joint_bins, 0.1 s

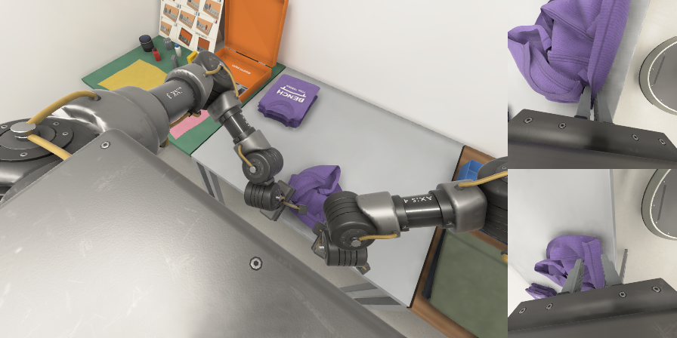R joints 78 -7 -125 116 -73 -51 123, 376 -16 66, 42 14 -90, -90 -2 -43, 32. L joints 69 24 -124 119 -36 -61 -111, 396 117 27, 44 -20 -88, -89 1 -45, 8. Torso joints 837. Base. Camera 105 40 717, 42 31 -86, 59 -81 0

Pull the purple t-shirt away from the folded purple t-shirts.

133 133 131 134 131 127 114 75 128 128 128 128 127 128 129 0 128 128 128 128
